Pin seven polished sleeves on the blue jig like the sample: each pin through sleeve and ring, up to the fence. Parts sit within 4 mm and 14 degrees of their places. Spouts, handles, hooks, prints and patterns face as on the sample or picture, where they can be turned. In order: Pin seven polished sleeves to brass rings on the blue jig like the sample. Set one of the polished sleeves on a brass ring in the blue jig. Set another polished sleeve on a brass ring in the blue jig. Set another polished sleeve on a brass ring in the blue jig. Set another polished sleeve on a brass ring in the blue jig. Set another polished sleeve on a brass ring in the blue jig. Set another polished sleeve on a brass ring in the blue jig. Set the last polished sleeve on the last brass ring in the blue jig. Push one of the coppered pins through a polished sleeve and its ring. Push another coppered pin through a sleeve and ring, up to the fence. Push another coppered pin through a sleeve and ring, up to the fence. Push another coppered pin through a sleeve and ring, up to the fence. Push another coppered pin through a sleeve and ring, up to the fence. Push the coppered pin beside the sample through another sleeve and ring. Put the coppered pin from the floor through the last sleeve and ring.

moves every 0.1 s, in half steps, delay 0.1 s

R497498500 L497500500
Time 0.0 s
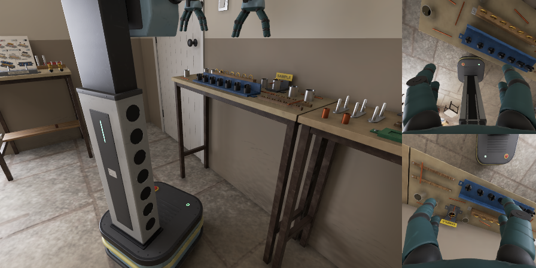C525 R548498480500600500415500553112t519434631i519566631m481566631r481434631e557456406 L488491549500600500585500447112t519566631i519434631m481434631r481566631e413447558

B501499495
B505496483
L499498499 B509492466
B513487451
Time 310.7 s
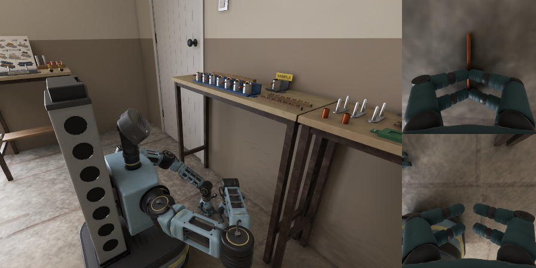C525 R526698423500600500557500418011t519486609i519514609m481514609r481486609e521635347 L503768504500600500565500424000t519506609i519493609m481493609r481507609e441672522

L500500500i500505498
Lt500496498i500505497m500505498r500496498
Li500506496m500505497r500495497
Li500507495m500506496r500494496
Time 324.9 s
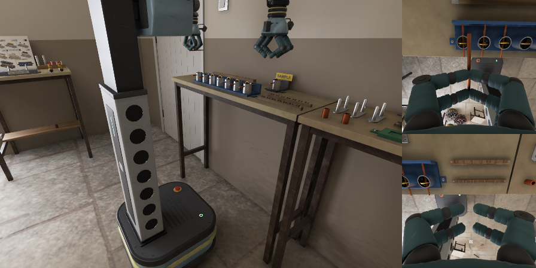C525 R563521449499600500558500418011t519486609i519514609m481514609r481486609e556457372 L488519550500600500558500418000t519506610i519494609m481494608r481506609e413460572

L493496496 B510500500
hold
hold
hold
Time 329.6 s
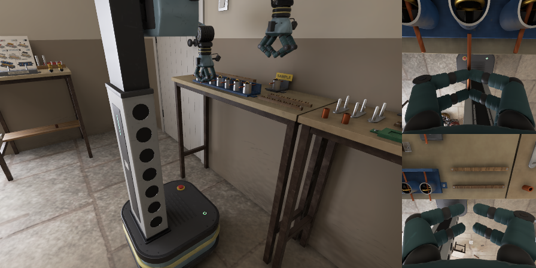C525 R565520451500600500558500418011t519486609i519514609m481514609r481486609e560457375 L502553507500600500557500418000t519506610i519494609m481494608r481506609e464476570

L508500509
L508500509
L510498507
L510498507
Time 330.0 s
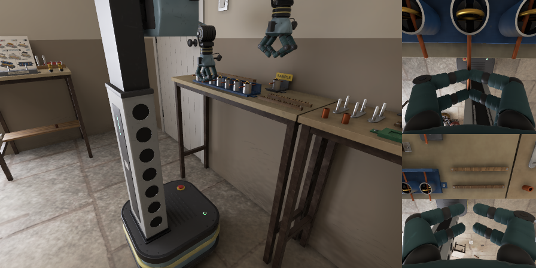C525 R565520451500600500558500418011t519486609i519514609m481514609r481486609e560457375 L504553508500600500557500418000t519506610i519494609m481494608r481506609e463476570

L510498507
L508498509
L508500509
L508500509
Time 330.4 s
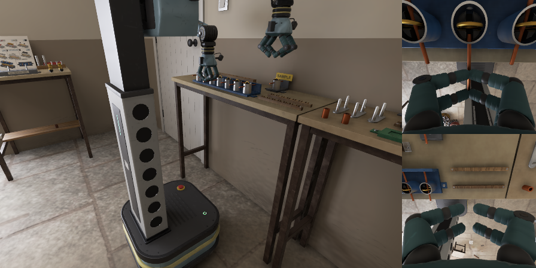C525 R565520451500600500558500418011t519486609i519514609m481514609r481486609e560457375 L506552510500600500557500418000t519506610i519494609m481494608r481506609e464475570

L510500507
L510498507
L510498507
L508500509
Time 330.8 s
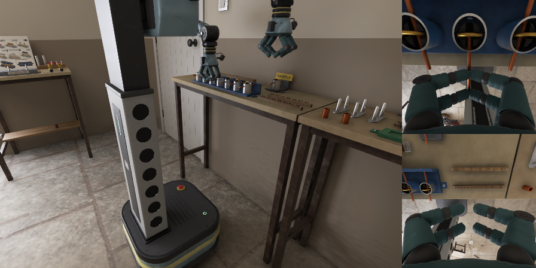C525 R565520451500600500558500418011t519486609i519514609m481514609r481486609e560457375 L508552511500600500557500418000t519506610i519494609m481494608r481506609e464475570

L508500509
L508500509
L510498507
L510498507
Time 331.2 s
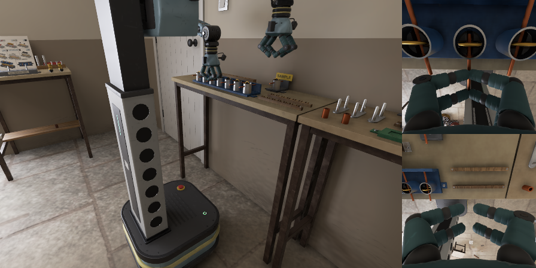C525 R565520451500600500558500418011t519486609i519514609m481514609r481486609e560457375 L510552512500600500557500418000t519506610i519494609m481494608r481506609e464475570

L510498507
L507500507
L504500504
hold
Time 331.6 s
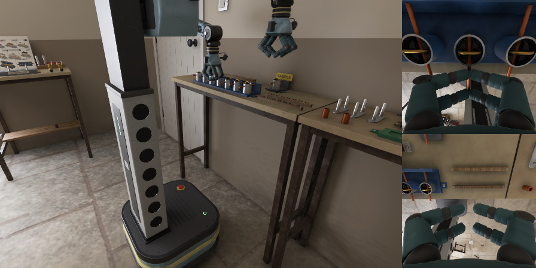C525 R565520451500600500558500418011t519486609i519514609m481514609r481486609e560457375 L511552514500600500557500418000t519506610i519494609m481494608r481506609e464475569

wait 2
Lt500496497i500507495m500507494r500493494
Lt500501500i500501500m500501500r500501500
Lt500502500i500498500m500498500r500502500
Lt500505500i500495500m500495500r500505500
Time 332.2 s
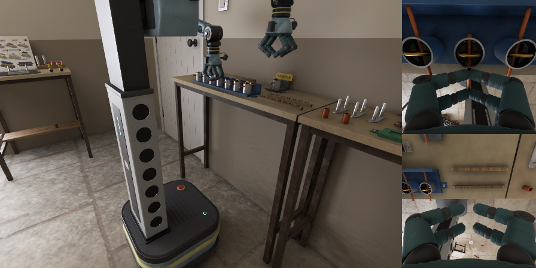C525 R565520451500600500558500418011t519486609i519514609m481514609r481486609e560457375 L512552514500600500557500418000t519506610i519494609m481494608r481506609e464475569

Lt500508500i500492500m500492500r500507500
Lr500506500
hold
Lt500501499m500498500
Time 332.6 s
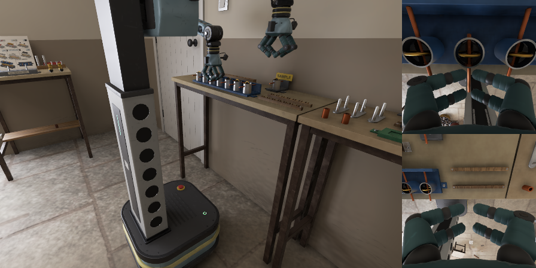C525 R565520451500600500558500418011t519486609i519514609m481514609r481486609e560457375 L512552514500600500557500418007t519512610i519489609m481489608r481511609e464475569

L496498499m500499500
L494498497m500500501
L486500491
L476500484
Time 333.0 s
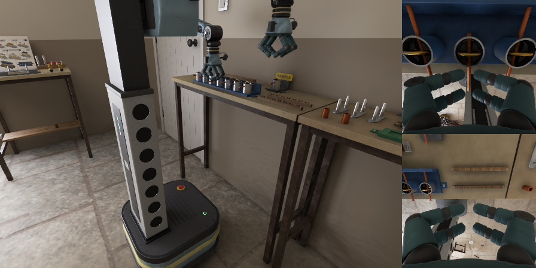C525 R565520451500600500558500418011t519486609i519514609m481514609r481486609e560457375 L512552514500600500557500418012t519514609i519486610m481486608r481514609e464475569

L462500476e499496501
L452500469e499498501
L448500467e497504500
L452500469
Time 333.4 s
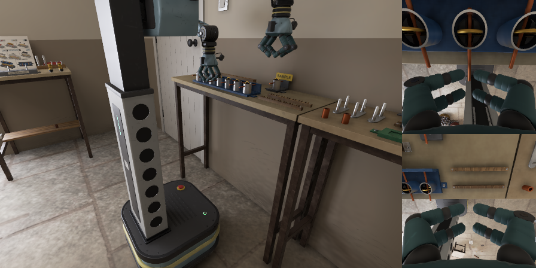C525 R565520451500600500558500418011t519486609i519514609m481514609r481486609e560457375 L506552510500600500557500418012t519514609i519486610m481486609r481514609e464475570

L459502478
L470506493
L479512504
L483514511
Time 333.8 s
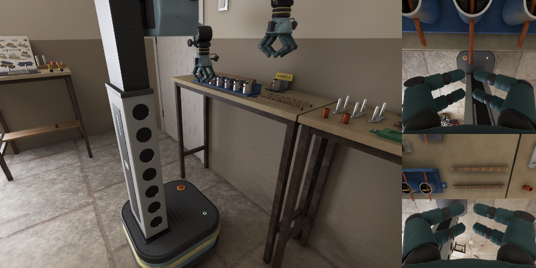C525 R565520451500600500558500418011t519486609i519514609m481514609r481486609e560457375 L500553507500600500557500418012t519514609i519486610m481486609r481514609e463476570

L487512513
L493508510
L500504508
L507502507
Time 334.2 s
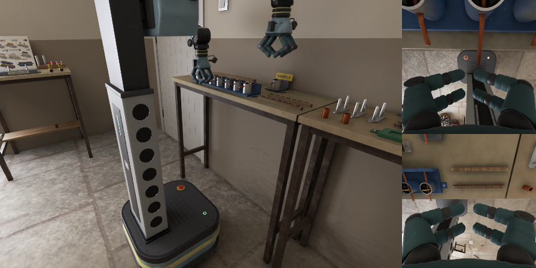C525 R565520451500600500558500418011t519486609i519514609m481514609r481486609e560457375 L498555508500600500557500418012t519514609i519486610m481486609r481514609e461477571

L513500510
L517498511
L517498514
L517498514
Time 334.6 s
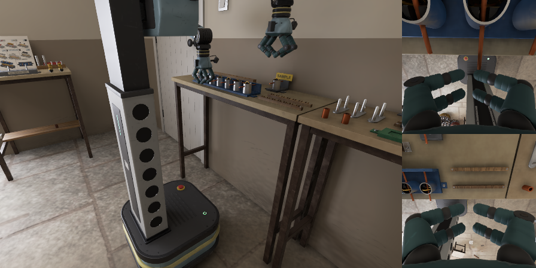C525 R565520451500600500558500418011t519486609i519514609m481514609r481486609e560457375 L500555510500600500557500418012t519514609i519486610m481486609r481514609e461476571

L515500513
L515500513
L513500510
hold
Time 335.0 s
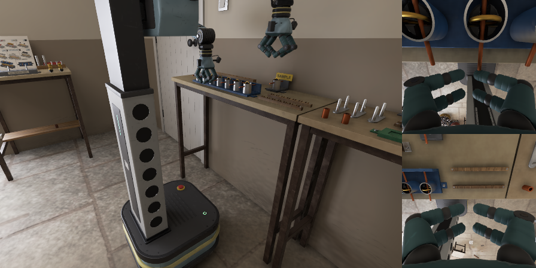C525 R565520451500600500558500418011t519486609i519514609m481514609r481486609e560457375 L503555512500600500557500418012t519514609i519486610m481486609r481514609e461476571

L503498503
hold
hold
hold
Rt500488501i500511501m500512501r500488501 L497496500
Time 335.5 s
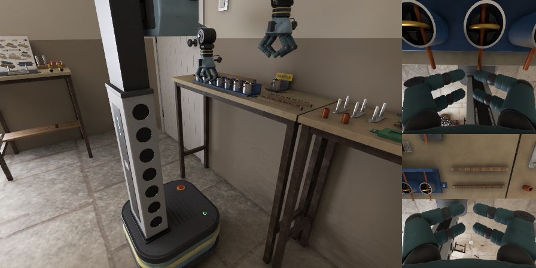C525 R565520451500600500558500418011t519486609i519514609m481514609r481486609e560457375 L504555513500600500557500418012t519514609i519486610m481486609r481514609e461476571

Rt500483505i500516505m500517505r500483505 L499488501t500506500i500494500m500494500r500506500
Rt500486505m500515505r500485505 L497466508t500514504i500485503m500485504r500515504
L493446521t500515505i500484505m500484505r500516505
L484424549
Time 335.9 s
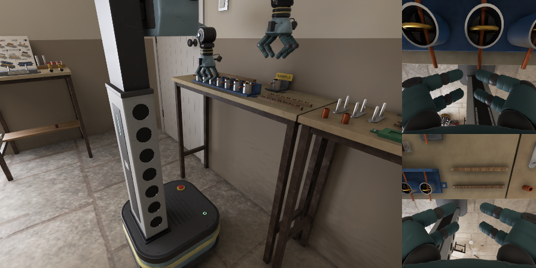C525 R565520451500600500558500418038t519472613i519526613m481527613r481473612e560457375 L504553513500600500557500418022t519520610i519481610m481481610r481519610e460475571

Ri500502501 L475410580t500505502i500494502
L462402607
L450404623
L438416628
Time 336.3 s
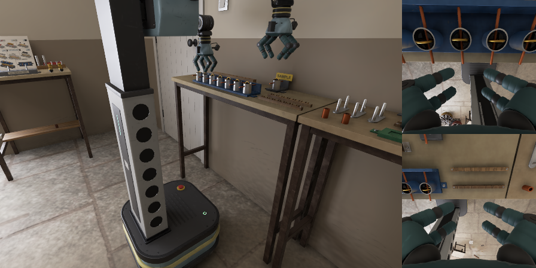C525 R565520451499600500558500418043t519470614i519530614m481530614r481470614e560457375 L502541522500600500557500418044t519530614i519470614m481470614r481530614e447466576

L430432625
L420454618
L413474614
L403490607
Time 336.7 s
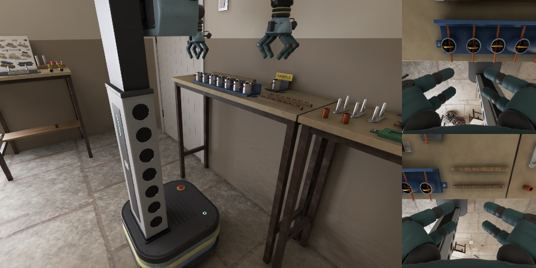C525 R565520451500600500557500418044t519470614i519530614m481530614r481470614e560457375 L492528543501600499557499418044t519530614i519470614m481470614r481530614e421462576

L397496601
L396500588
L403500573e404512434
L426500550
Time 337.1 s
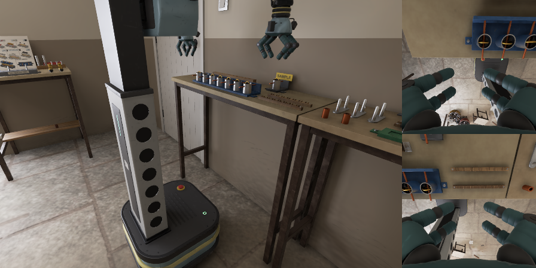C525 R565520451500600500557500418044t519470614i519530614m481530614r481470614e560457375 L477526561501600499557499418044t519530614i519470614m481470614r481530614e398463567

L452500531
hold
hold
L496500501
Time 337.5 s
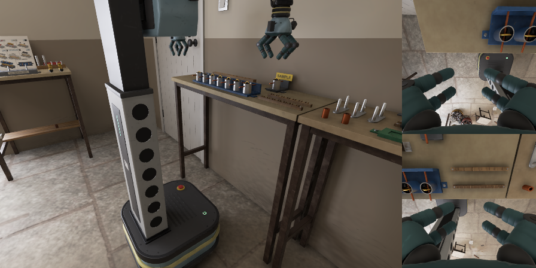C525 R565520451500600500558500418044t519470614i519530614m481530614r481470614e560457375 L465526569500600499557499418044t519530614i519470614m481470614r481530614e389464560

hold
hold
hold
hold
